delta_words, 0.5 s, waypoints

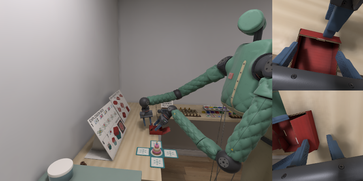R 107 542 1112, 17 99 -1, -98 17 7, 41. L 173 557 1094, -65 76 5, 7 0 100, 88. Base. Camera 1457, 0 20 98, 100 0 0

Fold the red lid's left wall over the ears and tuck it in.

R right 17 down 24 near 1 tipleft 3 open 1 L left 1 down 6 near 1 tipaway 0 close 1 B500500500
